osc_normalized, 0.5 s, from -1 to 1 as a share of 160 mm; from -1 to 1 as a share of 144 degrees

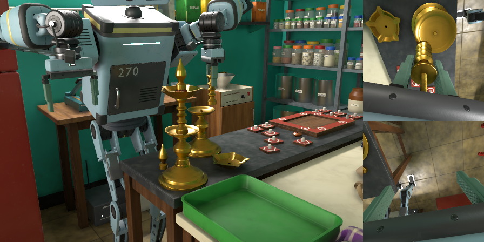R 477 -398 265, 0 0 -100, 0 -100 0, 110. L 453 113 268, 0 1 -100, -94 35 0, 35. Base. Camera 1362 -653 449, -79 55 -26, 57 82 -2

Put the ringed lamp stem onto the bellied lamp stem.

[0.000, 0.000, 0.000, 0.000, 0.000, 0.000, -1.00, -0.186, -0.115, -0.056, 0.000, 0.001, 0.088, 0.55, 0.000, 0.000, 0.000]
